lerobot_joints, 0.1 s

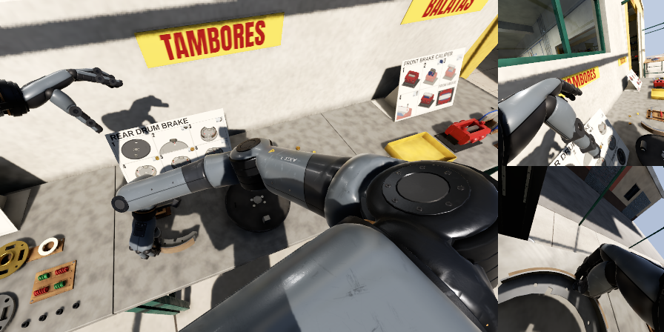R joints 59 8 -81 59 103 -63 -88, 434 118 74, 0 1 -100, -74 67 0, 1, tips 17 37 124, 24 55 125, 6 53 125, -13 40 61. L joints 53 48 -33 90 111 -53 -13, 640 37 469, -12 -62 -78, -60 67 -44, 96, tips 17 13 122, 29 -106 123, 6 -107 125, -18 -107 121. Torso joints 877. Camera 113 -37 783, 51 -31 -81, -52 -85 0
{"right_j1.pos": 59.0, "right_j2.pos": 7.7, "right_j3.pos": -80.6, "right_j4.pos": 59.1, "right_j5.pos": 103.4, "right_j6.pos": -63.2, "right_j7.pos": -88.5, "right_grip.pos": 1, "right_thumb_x.pos": 17.1, "right_thumb_y.pos": 37.0, "right_thumb_z.pos": 123.9, "right_index_x.pos": 24.2, "right_index_y.pos": 55.0, "right_index_z.pos": 124.6, "right_middle_x.pos": 5.6, "right_middle_y.pos": 53.4, "right_middle_z.pos": 124.7, "right_ring_x.pos": -13.2, "right_ring_y.pos": 40.3, "right_ring_z.pos": 60.6, "left_j1.pos": 53.0, "left_j2.pos": 48.4, "left_j3.pos": -33.3, "left_j4.pos": 90.3, "left_j5.pos": 110.5, "left_j6.pos": -52.6, "left_j7.pos": -12.9, "left_grip.pos": 100, "left_thumb_x.pos": 16.9, "left_thumb_y.pos": 12.7, "left_thumb_z.pos": 121.9, "left_index_x.pos": 29.1, "left_index_y.pos": -106.0, "left_index_z.pos": 123.5, "left_middle_x.pos": 5.6, "left_middle_y.pos": -106.9, "left_middle_z.pos": 124.6, "left_ring_x.pos": -18.0, "left_ring_y.pos": -107.0, "left_ring_z.pos": 121.0, "t1.pos": 877.4}

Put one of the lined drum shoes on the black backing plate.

{"right_j1.pos": 62.2, "right_j2.pos": 16.3, "right_j3.pos": -80.0, "right_j4.pos": 73.9, "right_j5.pos": 103.5, "right_j6.pos": -62.7, "right_j7.pos": -78.1, "right_grip.pos": 1, "right_thumb_x.pos": 20.8, "right_thumb_y.pos": 65.6, "right_thumb_z.pos": 111.1, "right_index_x.pos": 23.2, "right_index_y.pos": 42.2, "right_index_z.pos": 119.0, "right_middle_x.pos": 5.6, "right_middle_y.pos": 39.5, "right_middle_z.pos": 117.3, "right_ring_x.pos": -13.2, "right_ring_y.pos": 41.3, "right_ring_z.pos": 57.6, "left_j1.pos": 52.9, "left_j2.pos": 48.5, "left_j3.pos": -33.3, "left_j4.pos": 90.5, "left_j5.pos": 110.5, "left_j6.pos": -52.6, "left_j7.pos": -12.7, "left_grip.pos": 100, "left_thumb_x.pos": 16.8, "left_thumb_y.pos": 12.6, "left_thumb_z.pos": 122.0, "left_index_x.pos": 29.1, "left_index_y.pos": -105.9, "left_index_z.pos": 123.5, "left_middle_x.pos": 5.6, "left_middle_y.pos": -106.9, "left_middle_z.pos": 124.6, "left_ring_x.pos": -18.0, "left_ring_y.pos": -107.0, "left_ring_z.pos": 121.0, "t1.pos": 877.0}
